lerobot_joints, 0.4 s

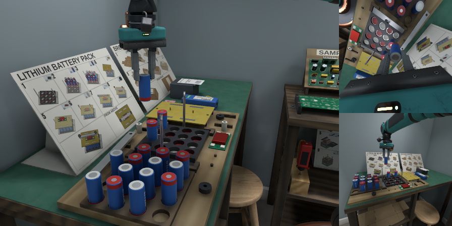R joints -11 1 90 1 89 49, 660 122 1041, 0 1 -100, 61 79 1, 31. Camera 289 711 1217, 42 -83 -38, -90 -45 -1
{"j1.pos": -11.3, "j2.pos": 1.3, "j3.pos": 89.9, "j4.pos": 0.5, "j5.pos": 88.5, "j6.pos": 49.0, "grip.pos": 28}

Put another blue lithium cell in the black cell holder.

{"j1.pos": -5.1, "j2.pos": 0.6, "j3.pos": 96.2, "j4.pos": 0.2, "j5.pos": 82.9, "j6.pos": 42.7, "grip.pos": 22}
